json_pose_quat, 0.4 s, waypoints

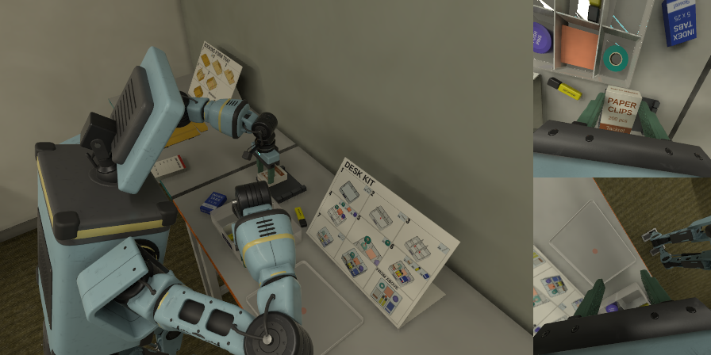R 327 -262 235, -1 0 -100, -94 35 1, 63. L 572 122 127, -4 3 -100, -1 100 3, 58. Base. Camera 65 -810 1012, 37 67 -65, 85 -52 -6
{"right": {"position": [0.327, -0.262, 0.235], "rotation": [0.003, 0.572, -0.820, -0.002], "gripper": 0.063}, "left": {"position": [0.572, 0.122, 0.127], "rotation": [0.021, 0.006, -1.000, -0.013], "gripper": 0.058}, "base": [0.000, 0.000, 0.000]}

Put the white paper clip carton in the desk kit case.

{"left": {"position": [0.557, 0.119, 0.127], "rotation": [0.023, -0.147, -0.989, -0.013], "gripper": 0.049}}
